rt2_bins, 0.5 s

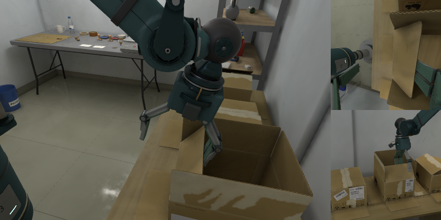R 644 183 255, -26 -2 -97, 96 6 -26, 164. Camera 728 -236 647, -21 82 -53, 97 26 2

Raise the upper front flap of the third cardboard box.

0 71 124 131 131 78 128 0
